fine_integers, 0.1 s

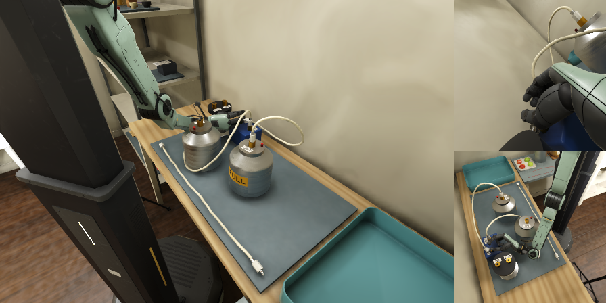R 597 -233 172, 75 -66 0, -64 -73 23, 16, tips 19 39 148, 30 74 150, 8 74 150, -13 48 80. Base. Camera -400 -474 712, 76 24 -61, 29 -96 -2
59680,-23350,17183,18006,-4434,16526,1603,1913,3864,14846,3046,7371,15019,796,7384,14960,-1311,4828,7989,0,0,0

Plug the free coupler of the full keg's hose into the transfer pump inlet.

58629,-22793,19320,17644,-4880,16883,3148,1918,3049,14847,3046,8179,15021,796,8191,14964,-1305,4882,7953,1,0,3
